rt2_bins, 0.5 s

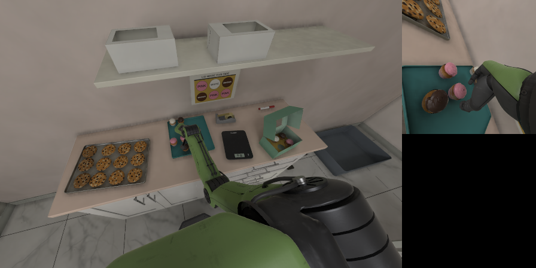R 624 -94 77, 24 -25 -94, 85 52 7, 33, tips 15 14 124, 15 79 126, 6 44 73, -10 40 66. Base. Camera 119 -25 765, 56 -20 -80, -34 -94 0

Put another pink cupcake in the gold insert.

0 133 131 99 126 128 130 171 127 129 128 128 127 128 128 127 128 128 128 128 128 128 128
